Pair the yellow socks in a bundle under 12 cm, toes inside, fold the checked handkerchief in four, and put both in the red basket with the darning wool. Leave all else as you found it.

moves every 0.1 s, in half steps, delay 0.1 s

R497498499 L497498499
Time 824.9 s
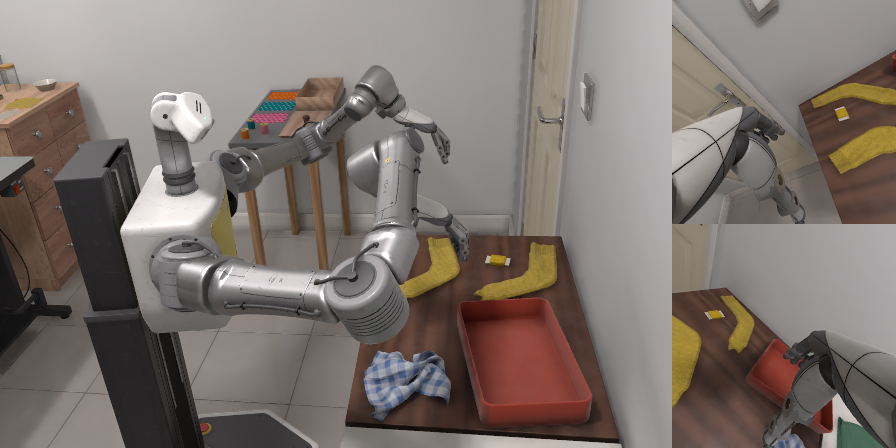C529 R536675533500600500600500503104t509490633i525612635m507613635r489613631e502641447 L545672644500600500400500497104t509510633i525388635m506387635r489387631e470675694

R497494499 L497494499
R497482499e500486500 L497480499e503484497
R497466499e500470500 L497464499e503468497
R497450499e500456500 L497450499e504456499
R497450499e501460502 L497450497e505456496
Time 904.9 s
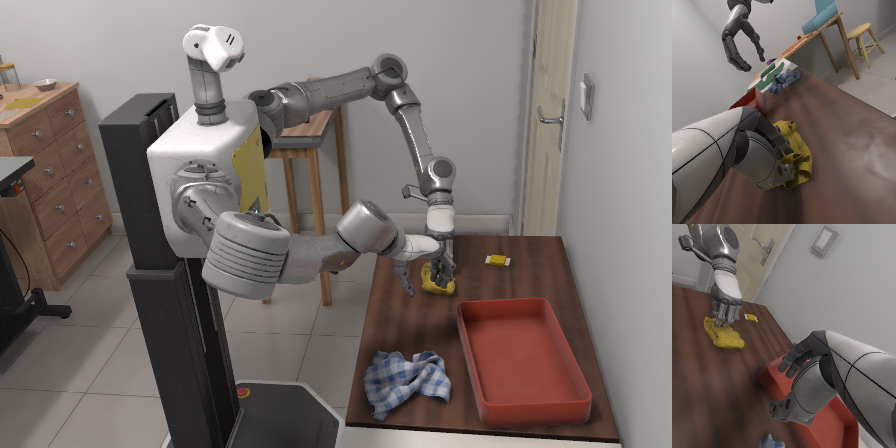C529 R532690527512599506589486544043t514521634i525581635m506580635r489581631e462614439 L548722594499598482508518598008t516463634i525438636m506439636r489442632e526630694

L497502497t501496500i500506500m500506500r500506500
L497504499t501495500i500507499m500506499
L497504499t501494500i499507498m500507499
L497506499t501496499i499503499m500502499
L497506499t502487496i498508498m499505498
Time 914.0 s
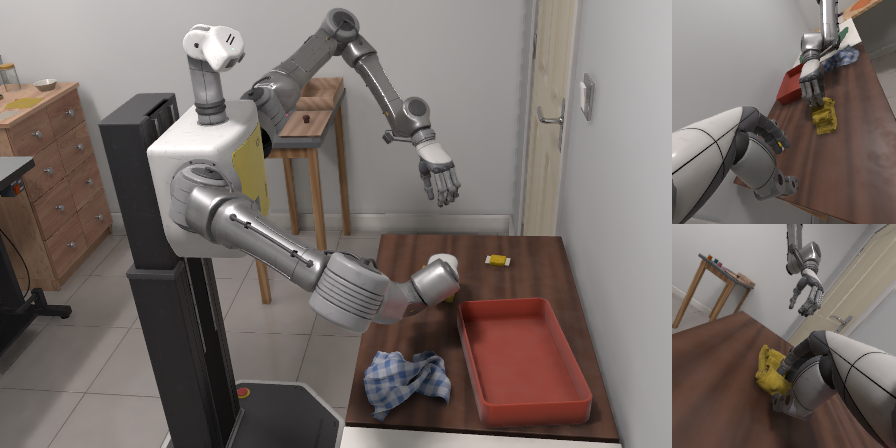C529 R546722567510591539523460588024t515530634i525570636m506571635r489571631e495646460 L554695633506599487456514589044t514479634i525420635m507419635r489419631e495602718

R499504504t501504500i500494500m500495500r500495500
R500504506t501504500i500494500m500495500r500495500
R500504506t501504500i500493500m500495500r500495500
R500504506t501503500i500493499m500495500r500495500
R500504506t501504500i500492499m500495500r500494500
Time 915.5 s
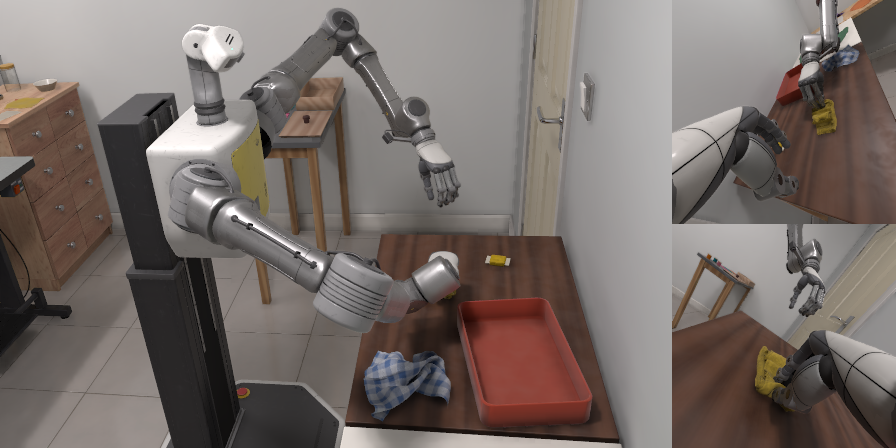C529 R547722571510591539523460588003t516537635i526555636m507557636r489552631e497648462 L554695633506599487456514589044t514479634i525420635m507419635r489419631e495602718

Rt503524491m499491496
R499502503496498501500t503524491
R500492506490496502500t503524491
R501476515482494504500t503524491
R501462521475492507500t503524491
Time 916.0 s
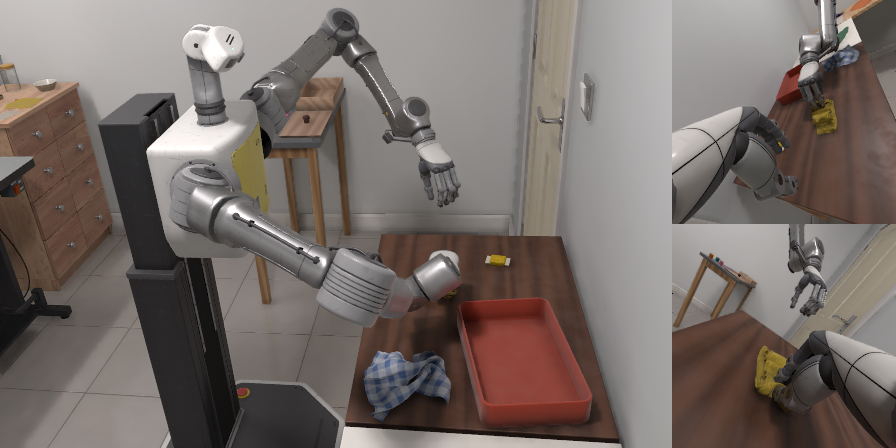C529 R547722571509593535522463590002t516538634i524555636m506556636r489552631e501641466 L554695633506599487456514589044t514479634i525420635m507419635r489419631e495602718

R503456525470490506500t503524491
R501458527468490505500t503524491
R499468532466490506500t503524491
R498478535466488506500t503524491
R498482535467488503500t503525491
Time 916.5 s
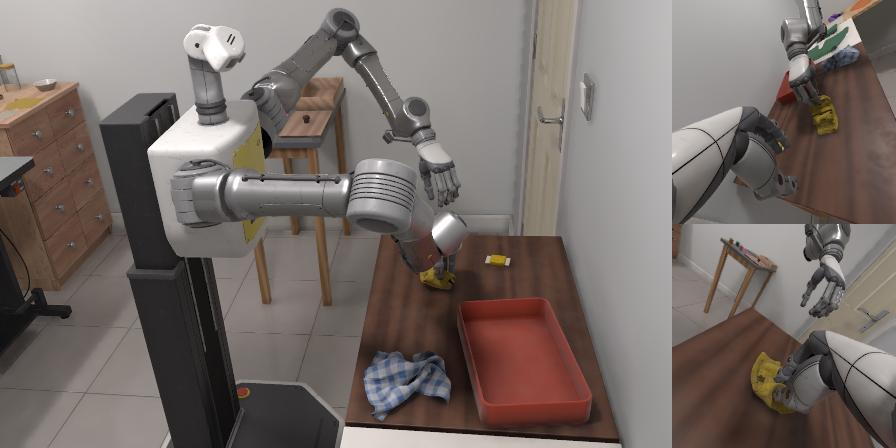C529 R548714577502599513516486598002t516537634i524555636m506556636r489552631e511613485 L554695633506599487456514589044t514479634i525420635m507419635r489419631e495602718

R499484532469490503500t503525491
R496488525477494502500t503525491
R497490516484496502500t503525490
Rt503525490m499491496
R498498501t503525490
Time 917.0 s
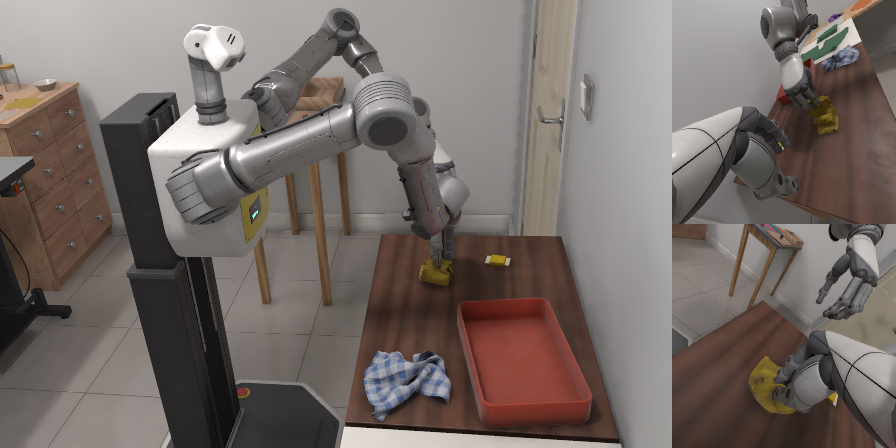C529 R548711583499600491509509599002t516537635i524554636m506556636r489552631e514592516 L554695633506599487456514589044t514479634i525420635m507419635r489419631e495601718

Rt503525490
Rt503525491m500492496
Rt503525491
Rt503525491i497484493
Rt503525490e502510495
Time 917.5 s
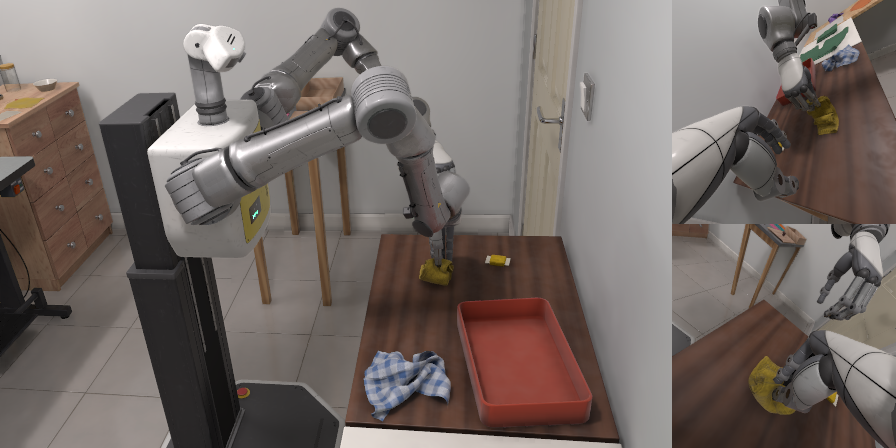C529 R548711583499599490509510599001t516538635i524555636m506555636r489552631e514591518 L554695633506599487456514589044t514479634i525420635m507419635r489419631e495602718

R497498499t503525490e505518483
Rt503525491e508526474
Rt503525491e508526474
Rt503525491e508528474
Rt503525491m500491496e508530474
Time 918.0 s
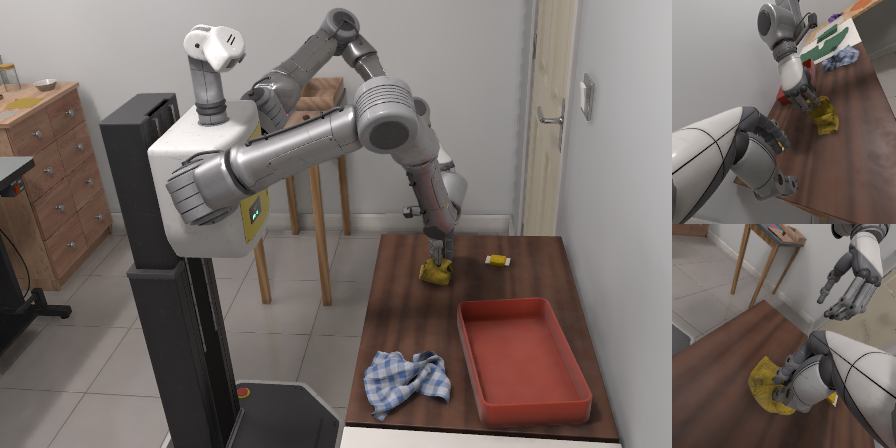C529 R548710584499599489509511599001t516538635i526554636m506555636r489552631e515595513 L554695633506599487456514589044t514479634i525420635m507419635r489419631e495602718

Rt503525490e507532472
Rt503525490e507536472
Rt503525490e507540472
Rt503525490e506542468
Rt503525490e505542473
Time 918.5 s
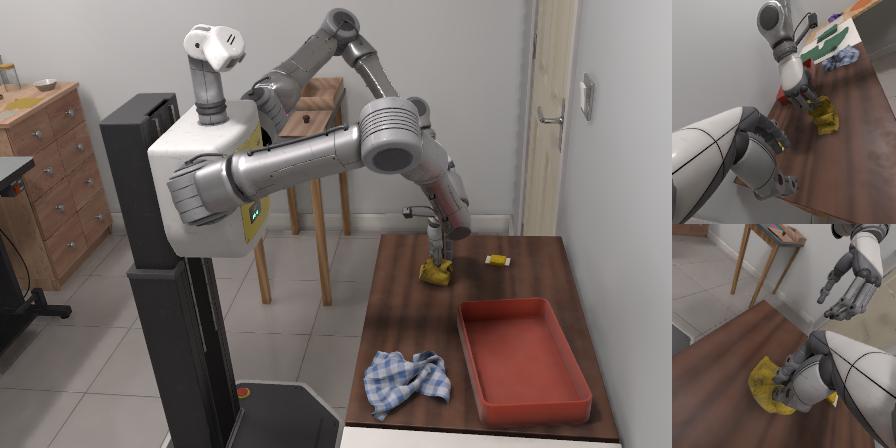C529 R548710584499599490509510599001t516538635i526554636m507556636r489552631e516602506 L554695633506599487456514589044t514479634i525420635m507419635r489419631e495602718

Rt503525490e504546471
Rt503525490e504556464
Rt503525490e503562463
R498500501498500501500t503525490e504554477
R499502509494498500500t503525490e507526508
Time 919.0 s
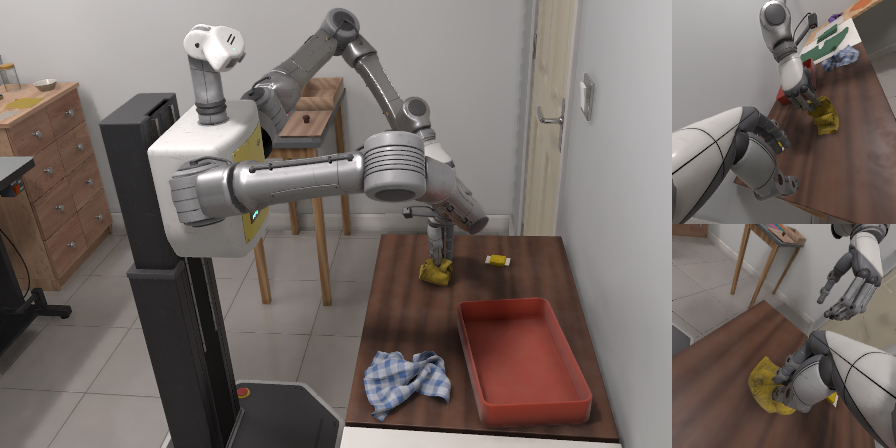C529 R548710584499599490509510599001t516538635i526554636m507556636r489552631e517613497 L554695633506599487456514589044t514479634i525420635m507419635r489419631e495601718

R498502524487498500500t503525490
R498504541479500501500t503525490
R499506549473500501500t503525490
R501512549473500501500t503525490
R500518542475500503500t503525490
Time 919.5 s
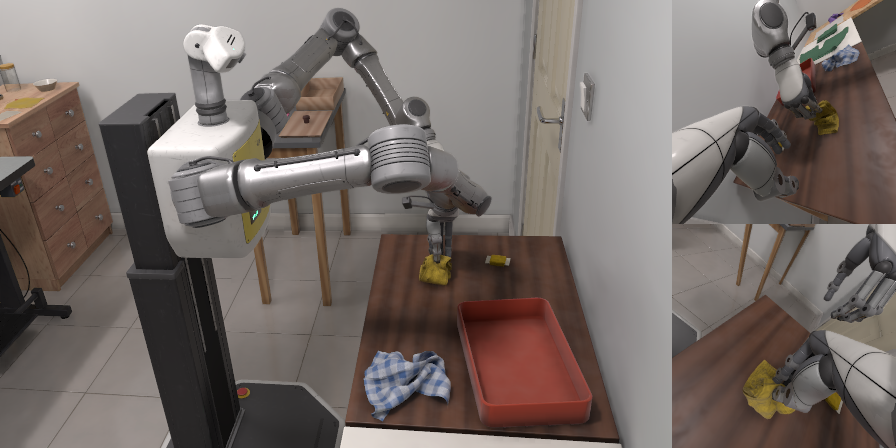C529 R548712590498597476508524597001t516538635i526554636m507555636r489552631e520612511 L554695633506599487456514589044t514479634i525420635m507419635r489419631e495602718

R500524534477500502500t503526490
R499524528481500500500t503526490
R500520523485500499500t503526490
R497514516489500500500t503524491i496487494m499492496r500501500e504524539
R496508508t501513495i498498498m500501498r500508501
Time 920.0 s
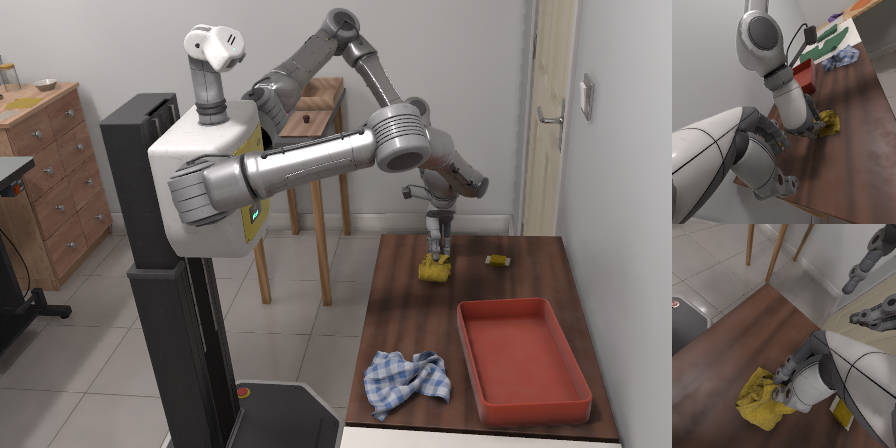C529 R548717599496591459508542591001t516538635i526553635m507555636r489552631e521612533 L554695633506599487456514589044t514479634i525420635m507419635r489419631e495601718

R498502501t499498499i501513501m500513500r500518501
Rt498490500i500519501m500512499r500520500
Rt498487500i499518499m499516499
Rt498489500m500509499
Rt499497500i499503499m500505500r500502500
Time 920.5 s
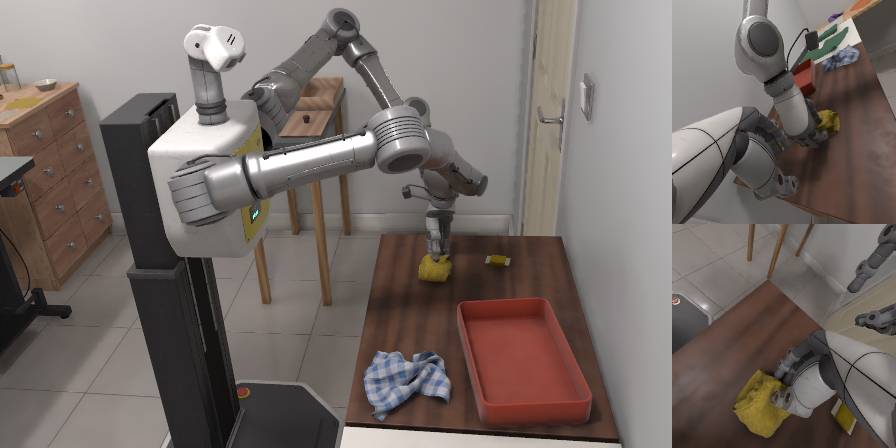C529 R548719600496590456508544590023t515530634i526571636m506569635r489572631e521614534 L554695633506599487456514589044t514479634i525420635m507419635r489419631e495601718

hold
R497498499
R498500501t500501500
hold
hold
R498498501
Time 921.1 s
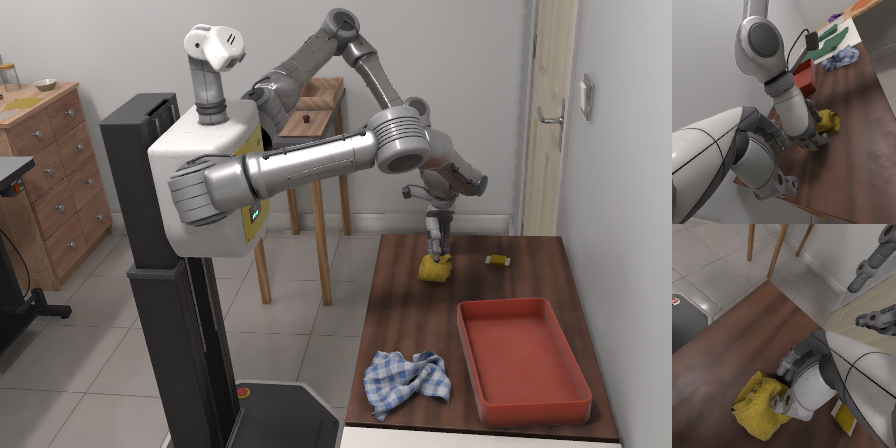C529 R548719600496590457507544590030t515528634i525574635m507574635r489574631e521614535 L554695633506599487456514589044t514479634i525420635m507419635r489419631e495602718

hold
R497498503
R499500503
R499500503
R499500503
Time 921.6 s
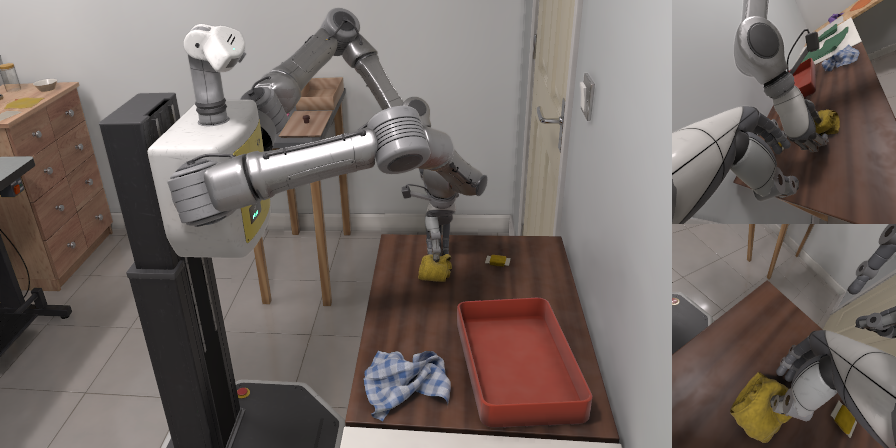C529 R548719601496590457508544590030t515528634i525574635m507574635r489574631e521615535 L554695633506599487456514589044t514479634i525420635m507419635r489419631e495601718

R497498503
hold
R498498501
R498500501
hold
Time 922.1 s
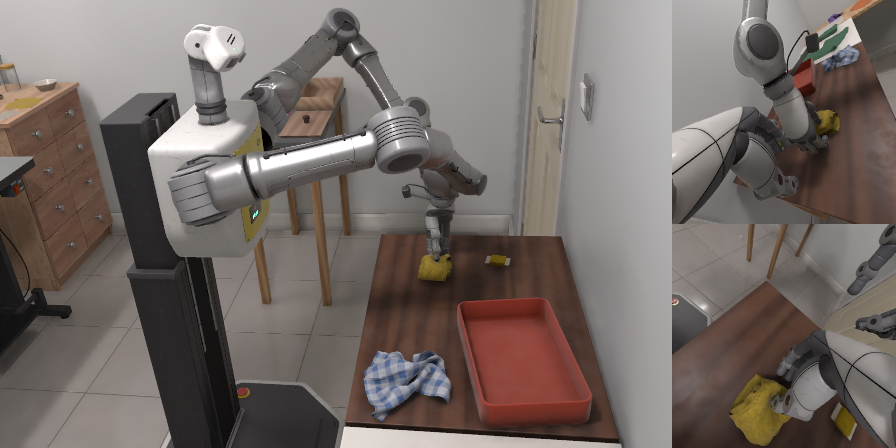C529 R549719602496590457508544590030t515528634i525574635m507574635r489574631e521615536 L554695633506599487456514589044t514479634i525420635m507419635r489419631e495601718

hold
R498498501
hold
hold
hold
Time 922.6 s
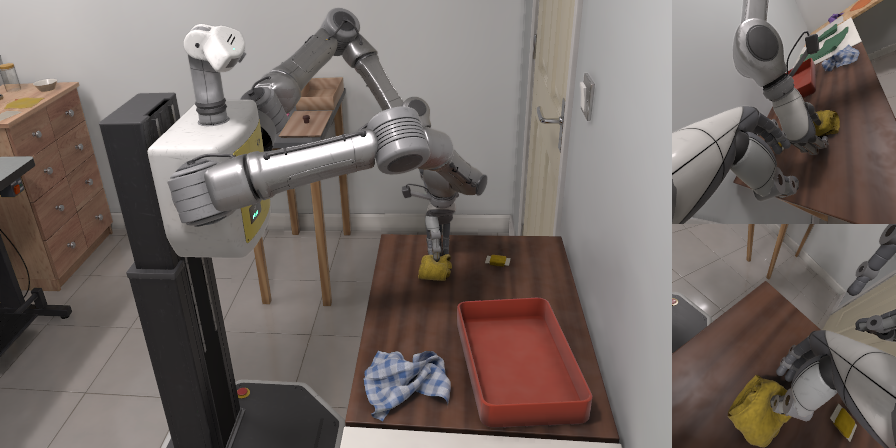C529 R549719602496590457508544590030t515527634i525574635m507574635r489574631e521615537 L554695633506599487456514589044t514479634i525420635m507419635r489419631e495601718

hold
R497496499t500499500i500501500m500501500r500501500
R497482499t499496500i500504500m500504500r500505500
R497464499t499493500i500507500m500506500r500507500
R498442494504502499500m500505500
R499428485510504498500
R499434467520510497500t500499500
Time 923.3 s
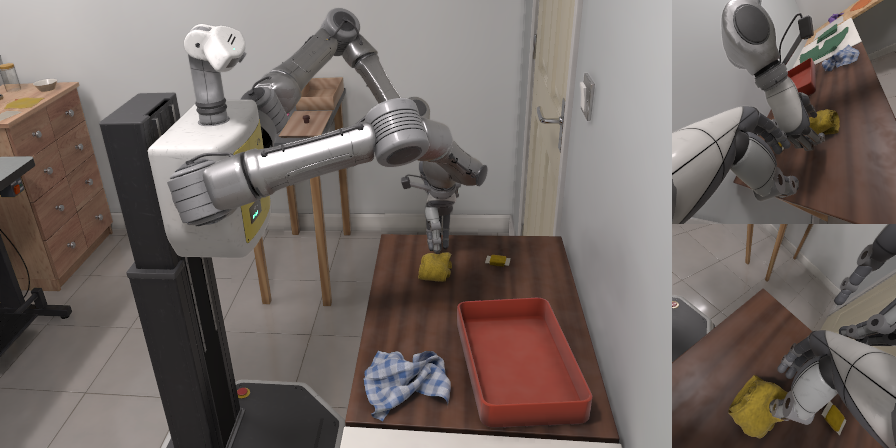C529 R549711602496591458509542590043t514521634i525580635m507580635r489581631e521611535 L554695633506599487456514589044t514479634i525420635m507419635r489419631e495602718

R498448448530514494500
R498460437534516494500
R498462435534516494500
R494466432534518494500
R492468426531522493500
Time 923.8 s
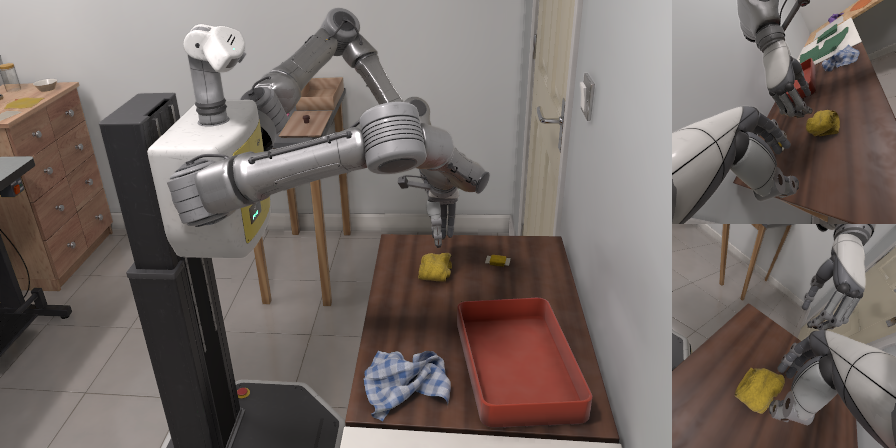C529 R549699590498599484522516596044t514521634i525581635m507580635r489581631e517603508 L554695633506599487456514589044t514479634i525420635m507419635r489419631e495602718

R491472416528526494500
R488476409521530494500
R484482402517532494500
R480484399512534493500
R480488397511536494500
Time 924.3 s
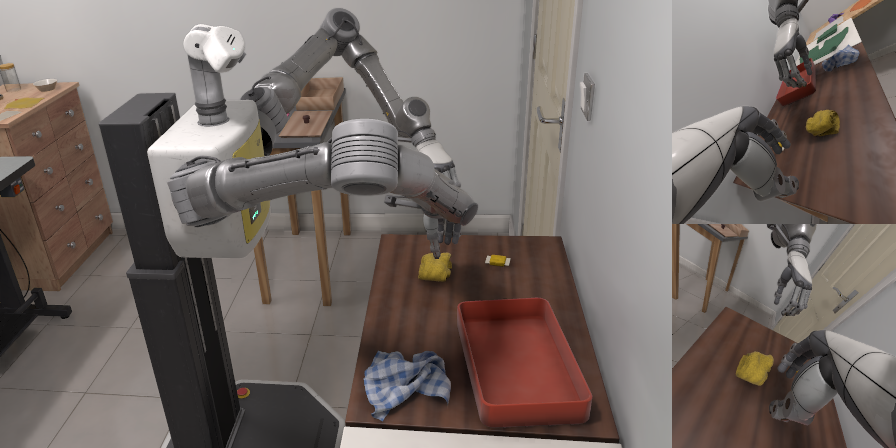C529 R546693568504600505546494589044t514521634i525581635m507580635r489581631e504599480 L554695633506599487456514589044t514479634i525420635m507419635r489419631e495602718

R480486397509536495500
R480488399509536495500e434460454
R482488402509534495500e435476449
R486494420505528496500e447494453
R491494446503518497500e464502464
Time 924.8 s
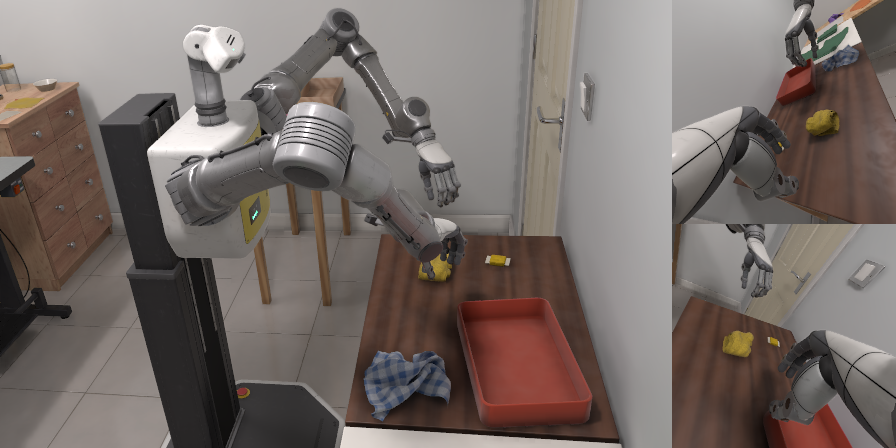C529 R542690543512599512570484569044t514521634i525581635m507580635r489581631e487588466 L554695633506599487456514589044t514479634i525420635m507419635r489419631e495602718

R495498474e483504483
R497498492500504500500e496502495
Re503502501
R498498501
hold
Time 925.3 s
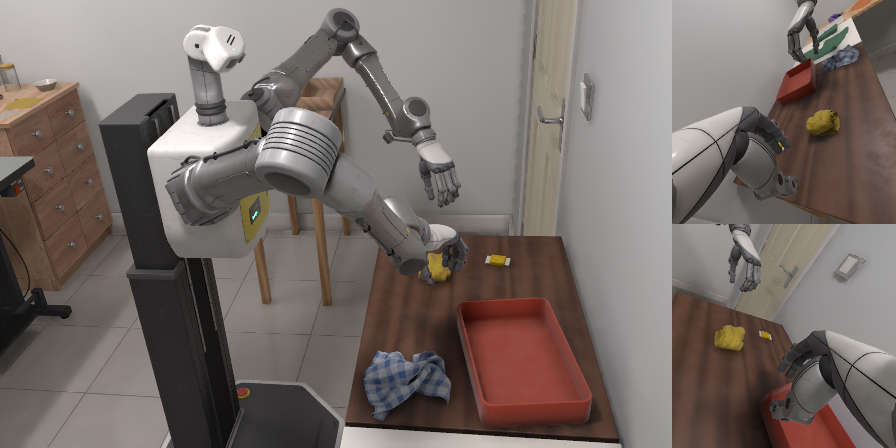C529 R542690538513598512574483564044t514521634i525581635m507580635r489581631e481588461 L554695633506599487456514589044t514479634i525420635m507419635r489419631e495602718

B497494500
B491484500
B484471500
B479460500
B474451501
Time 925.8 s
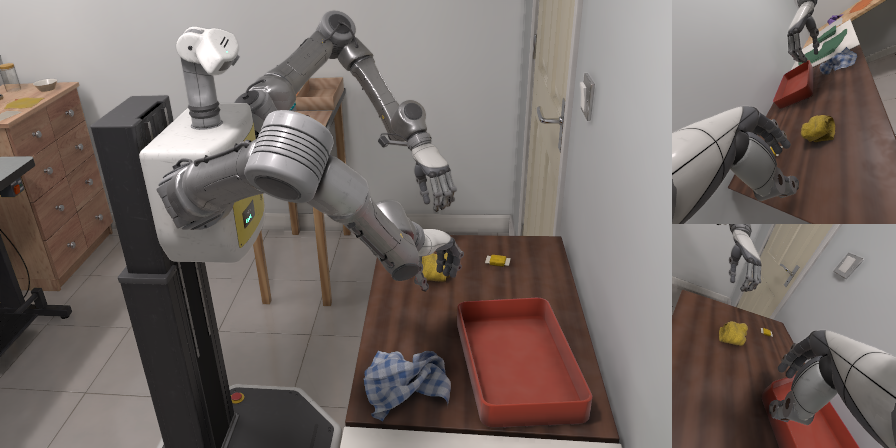C529 R537690532513599511574483565044t514521634i525581635m507580635r489581631e477588456 L549695626506599487456514589044t514479634i525420635m507419635r489419631e491602713

B471445501
B469442501
B469441500
B469443500
B472448500
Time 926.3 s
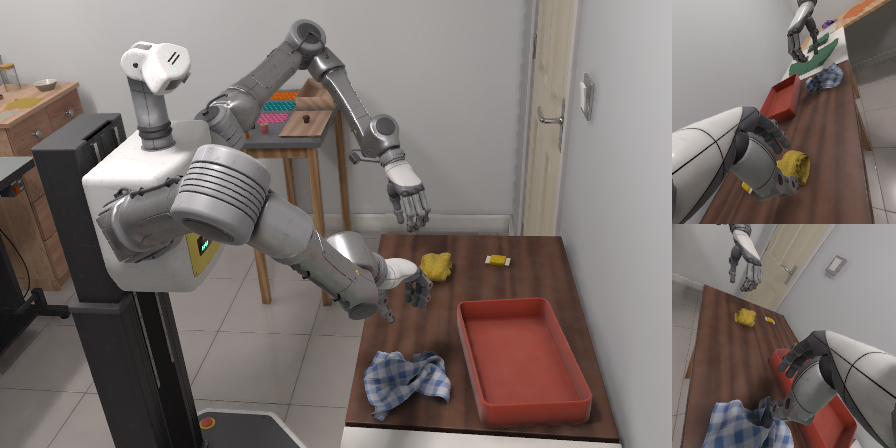C529 R517690505513598512574483565044t514521634i525581635m507580635r489581631e459588431 L529695600506599487456514589044t514479634i525420635m507419635r489419631e472602688

B475454500
B481463500
B487475500
B493488500
hold
